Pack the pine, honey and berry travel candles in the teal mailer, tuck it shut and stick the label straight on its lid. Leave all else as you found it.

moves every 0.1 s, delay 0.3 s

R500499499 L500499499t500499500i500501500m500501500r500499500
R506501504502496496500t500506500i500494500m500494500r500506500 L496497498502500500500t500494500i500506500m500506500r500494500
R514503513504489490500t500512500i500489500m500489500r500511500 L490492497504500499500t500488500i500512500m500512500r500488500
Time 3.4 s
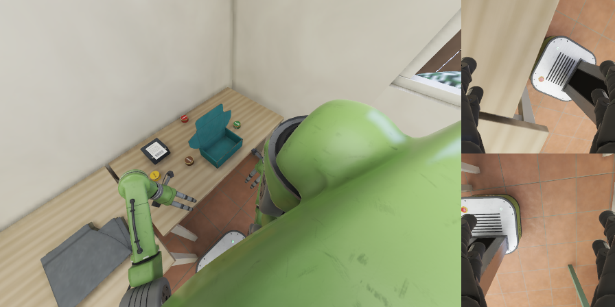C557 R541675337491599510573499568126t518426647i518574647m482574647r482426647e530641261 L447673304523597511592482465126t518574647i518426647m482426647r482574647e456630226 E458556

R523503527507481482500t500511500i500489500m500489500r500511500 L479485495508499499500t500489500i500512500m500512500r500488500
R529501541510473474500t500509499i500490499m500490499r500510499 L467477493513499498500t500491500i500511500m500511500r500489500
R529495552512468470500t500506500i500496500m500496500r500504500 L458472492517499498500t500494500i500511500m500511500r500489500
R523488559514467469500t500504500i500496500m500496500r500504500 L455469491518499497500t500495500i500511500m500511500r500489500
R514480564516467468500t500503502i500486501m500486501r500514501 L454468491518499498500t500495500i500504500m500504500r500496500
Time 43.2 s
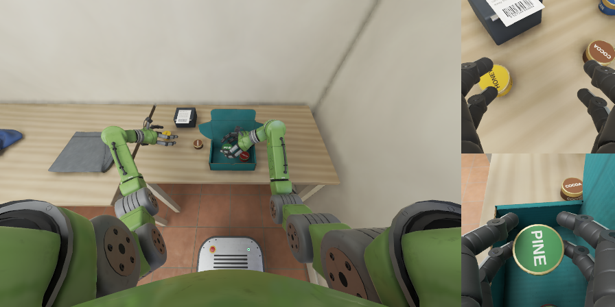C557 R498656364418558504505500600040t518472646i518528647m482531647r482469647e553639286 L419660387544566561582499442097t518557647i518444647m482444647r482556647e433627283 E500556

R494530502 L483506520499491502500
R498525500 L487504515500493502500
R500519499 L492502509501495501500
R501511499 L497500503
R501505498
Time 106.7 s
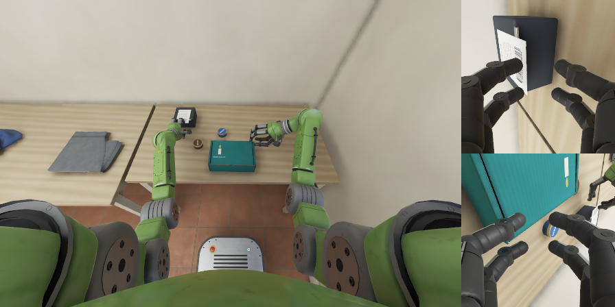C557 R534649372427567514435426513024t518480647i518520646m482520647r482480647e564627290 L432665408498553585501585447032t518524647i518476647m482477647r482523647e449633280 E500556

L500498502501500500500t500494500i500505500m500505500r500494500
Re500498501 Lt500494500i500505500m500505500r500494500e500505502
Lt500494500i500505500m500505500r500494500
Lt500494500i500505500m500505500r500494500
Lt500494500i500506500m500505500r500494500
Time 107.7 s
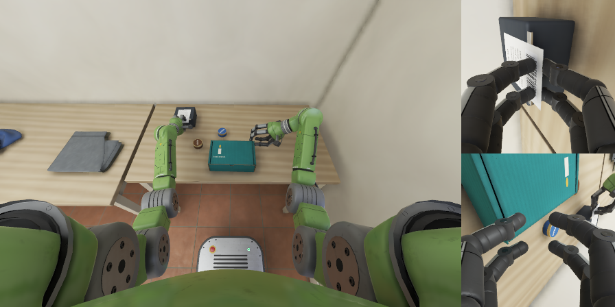C557 R534649372427567514435426513024t518480647i518520646m482520647r482480647e564627290 L432664415498553585501585447002t518508647i518490647m482490647r482507647e448631286 E500556

L500500499m500520490
L500497500t500488494r500484491
L500492502
L500482505i500519490r500484491
L500474507t500490495
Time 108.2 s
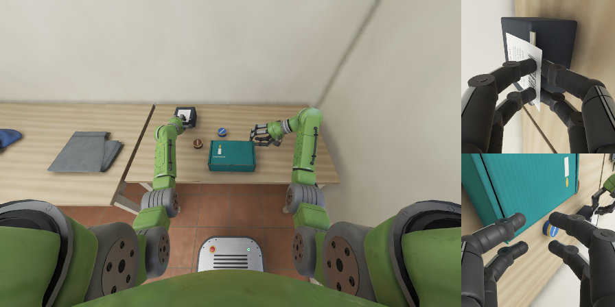C557 R534649372427567514435426513024t518480647i518520646m482520647r482480647e564627290 L432664416498552585501585448000t518505646i518492646m482492646r482504646e448631286 E500556

L500467508
L500464508r500485492
L500464504
L501465500
L505468493
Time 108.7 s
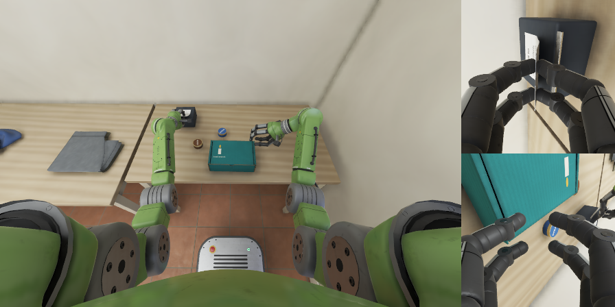C557 R534649372427567514435426513024t518480647i518520646m482520647r482480647e564626290 L432656418498553585501585447000t518503645i518492646m482492646r482503645e448627289 E500556

L512473486
L523483476
L533490470500501500500
L540497465
L544500463
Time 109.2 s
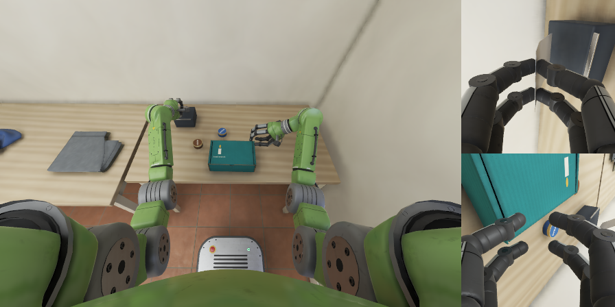C557 R534649372427567514435426513024t518480647i518520646m482520647r482480647e564627290 L434638417498553585501585447000t518503645i518492646m482492646r482503645e448624290 E500556

L545501462
L544501462500501500500t500491496i500519490m500519490r500486493
L544501462
L544501462
L544501462
